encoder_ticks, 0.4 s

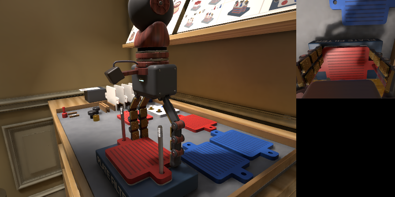R joints -1 36 38 97 2 9 -11, 496 10 59, -1 1 -100, 17 -99 -1, 119. Torso joints 426. Camera 350 -313 252, 38 90 -23, 92 -39 -4
2038,2456,2479,3156,2074,2150,1924,119,426

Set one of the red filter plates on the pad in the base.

2037,2455,2479,3157,2070,2150,1929,132,426
